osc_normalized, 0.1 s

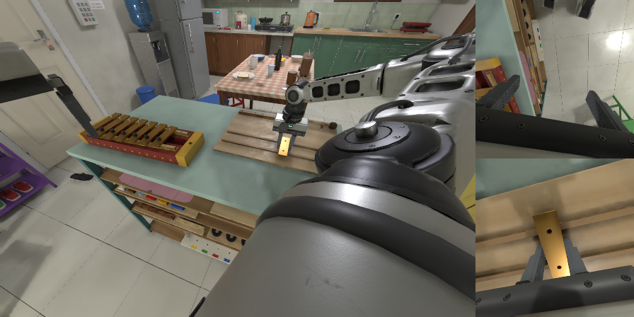R 257 -554 24, 0 0 -100, 94 34 0, 32. L 428 -20 275, 0 0 -100, 0 100 0, 110. Base. Head -51 44. Camera 92 -63 429, 45 -55 -70, -77 -63 0

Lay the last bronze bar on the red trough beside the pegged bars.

[0.001, 0.000, 0.050, 0.000, 0.000, 0.000, 0.71, 0.000, 0.000, 0.000, 0.000, 0.000, 0.000, -1.00, 0.000, 0.000, 0.000, 0.000, 0.000]
